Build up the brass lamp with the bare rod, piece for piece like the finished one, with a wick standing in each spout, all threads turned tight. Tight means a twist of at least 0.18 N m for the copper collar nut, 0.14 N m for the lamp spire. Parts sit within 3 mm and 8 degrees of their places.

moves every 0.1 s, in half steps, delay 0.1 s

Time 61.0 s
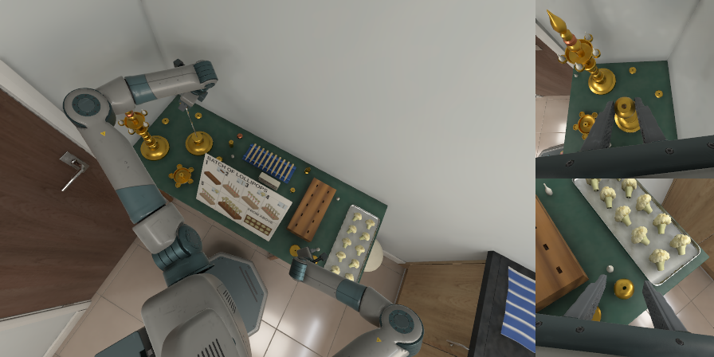C570 R582793257547587515531500405068e605683208 L432723407454587519537500593037e395649344

L500610496
L500630496
L501642497
L501648497
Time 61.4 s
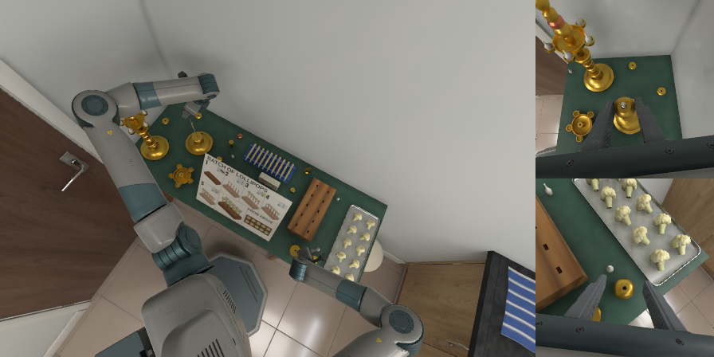C570 R582792257547587515531500405068e605683208 L432738407454587519537500593037e396655346

L501650497
L500650496
L500644496
L500628496
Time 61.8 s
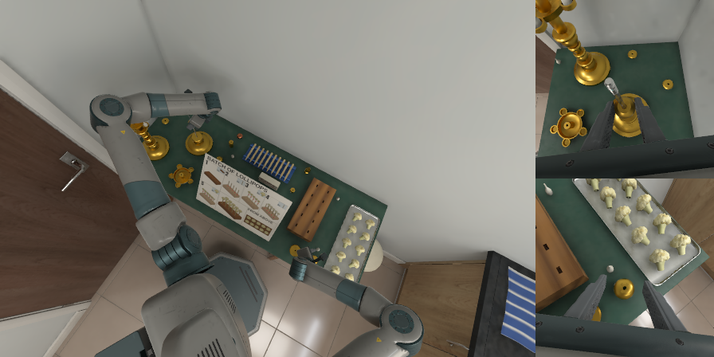C570 R582792257547587515531500405068e605683208 L432762407454587518537500593037e399666351

L500608496
L500580496
L500556496
L501534497
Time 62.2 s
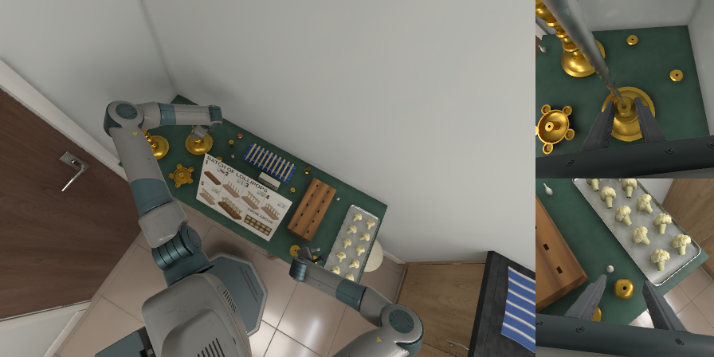C570 R582793257547587515531500405068e605683208 L432781407454587518537500593037e402677354

L501522497500500500515
hold
hold
hold
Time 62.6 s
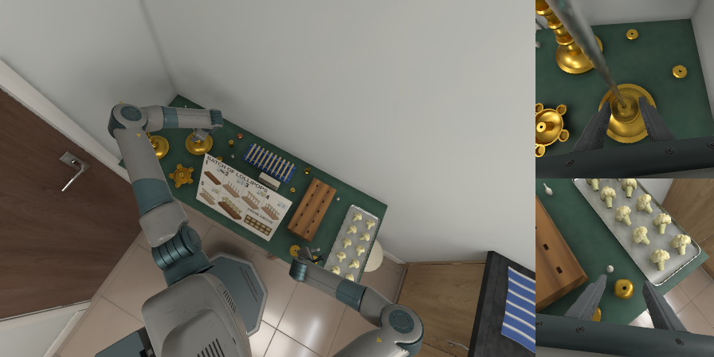C570 R582792257547587515531500405068e605683208 L432786407454587519537500593052e403681355

hold
hold
L502490496
L506482494
L514470492
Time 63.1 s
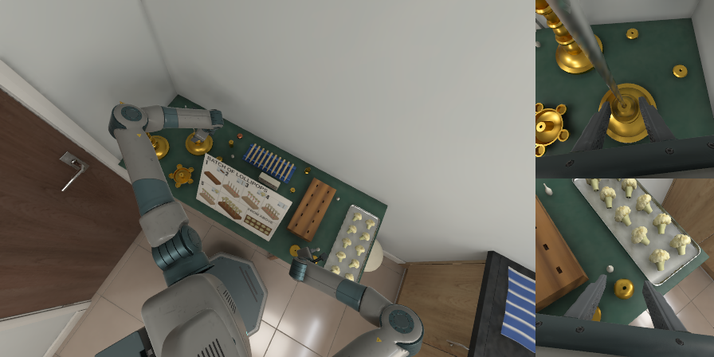C570 R582793257547587515531500405068e605683208 L432786407454587518537500593052e403681355

L519460488
L525448487
L528438485500500500508
L534426483
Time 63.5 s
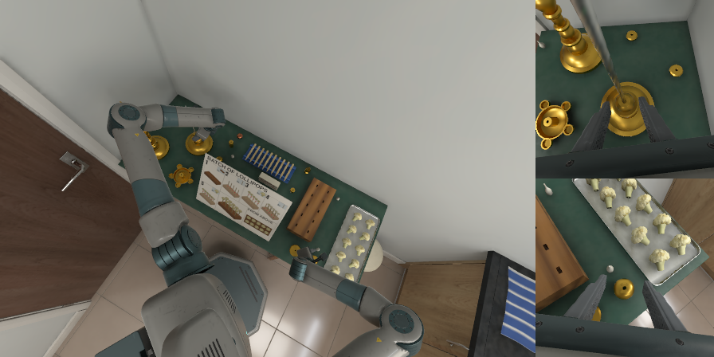C570 R582793257547587515531500405068e605683208 L435780405454587519537500593052e403679355

L536412482
L530394484
L522376486
L513362490
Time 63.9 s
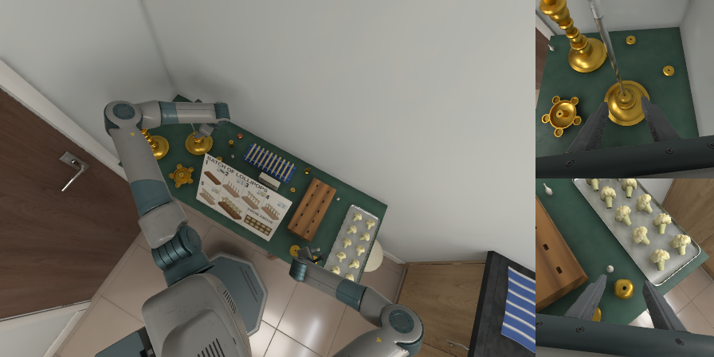C570 R582793257547587515531500405068e605683208 L441767403454587519538500593060e402676354

L507352493
L503346493
L501344494e491452485
L497344495e500426481
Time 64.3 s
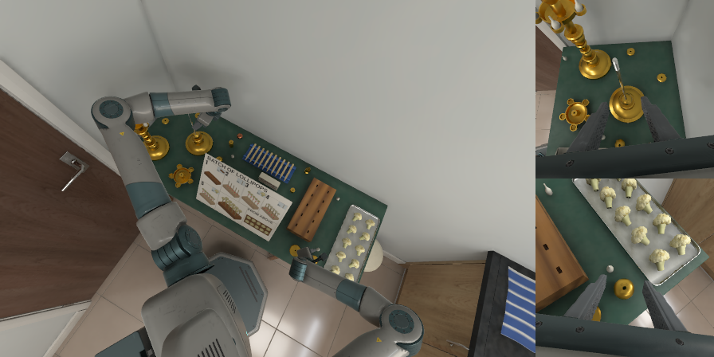C570 R582792257547587515531500405068e605683208 L442744403454587519538500593060e399668352

L491344494e508388471
L483344492e515352456
L474346488e512348443
L455354483e494372433
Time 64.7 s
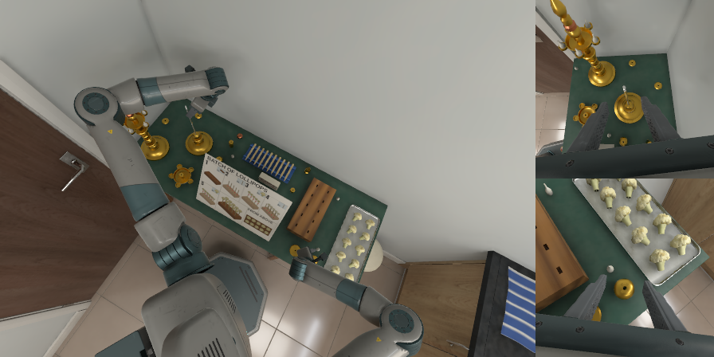C570 R582792258547587515531500405068e605683208 L440720402454587518537500593060e399652347

L433368478
L405392472
L380416466
L365446463
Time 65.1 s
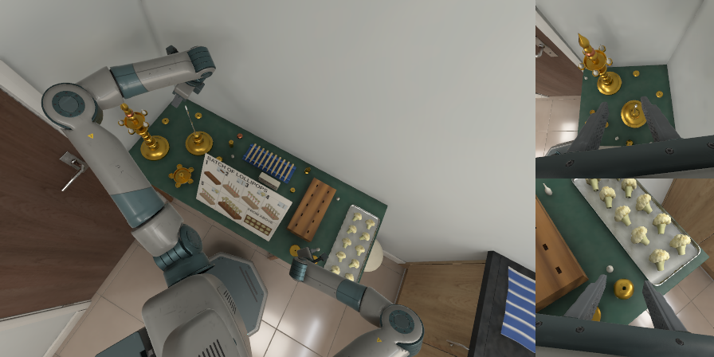C570 R582793257547587515531500405068e605683208 L430701399454587519538500593060e395634336

L355468467
L351484483
L357494501
L395498508
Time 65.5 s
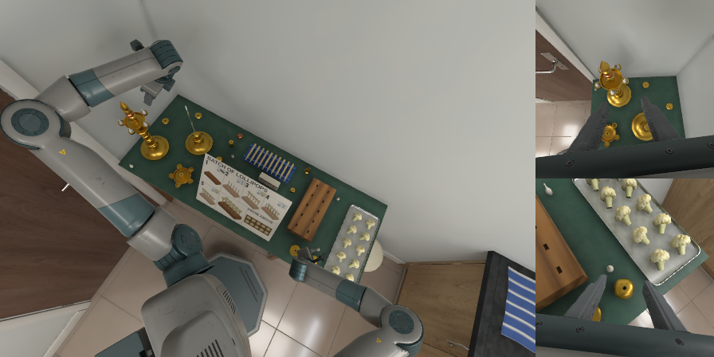C570 R582792257547587516531500405068e605683208 L408696395455587519538500593060e383631321

L438498505
L475498501
hold
L498496497501500502500
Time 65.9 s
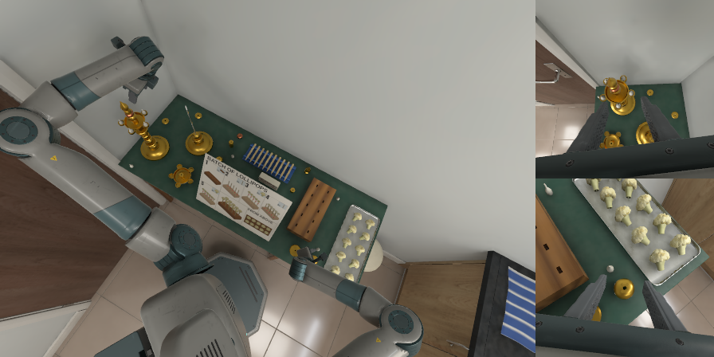C570 R582792257547587515531500405068e605683208 L398696397454587518537500593060e378632316

hold
L492498502
L468498532
L443498568
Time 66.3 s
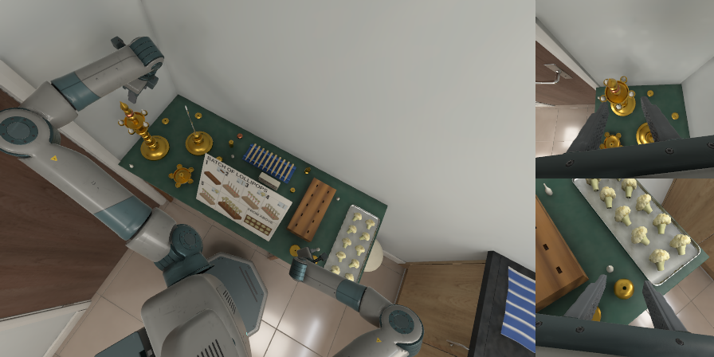C570 R582792257547587515531500405068e605683208 L397696397454587519537500593060e378632316

L432500603
L438504625
L451520634
L462540634
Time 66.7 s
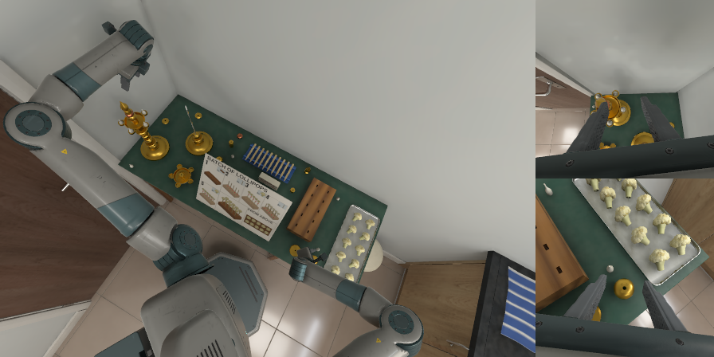C570 R582792257547587515531500405068e605683208 L388696413454587518537500593060e380636322

L470570619
L476596602
L480620578
L485634559
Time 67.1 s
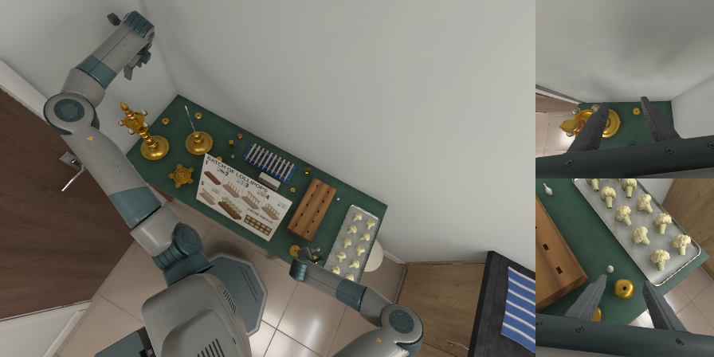C570 R582793257547587515531500405068e605683208 L384707431454587517537501593060e388646336

L490644541
L495648526
L499652514
L500652507
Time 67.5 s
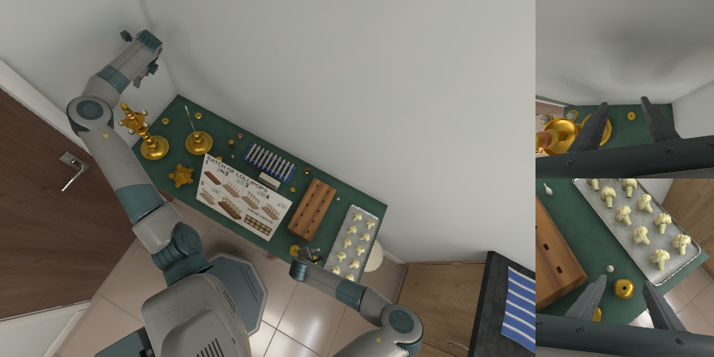C570 R582792257547587515531500405068e605683208 L382729438454587518537501593060e391658344

L500652500
L499652498
L501652497
L501650497
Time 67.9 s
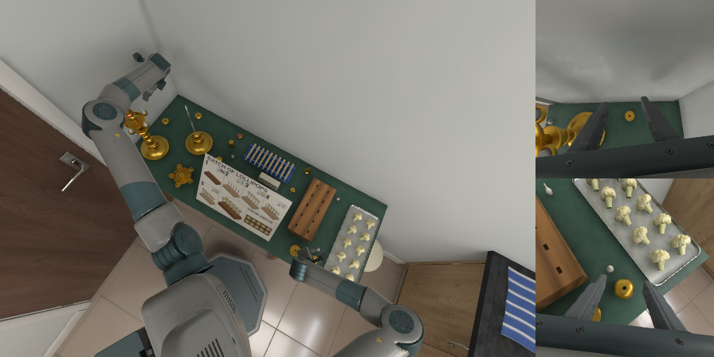C570 R582792257547587515531500405068e605683208 L382754439454587518537500593060e393667347

L501648497
L500646496
L500638496
L500628496
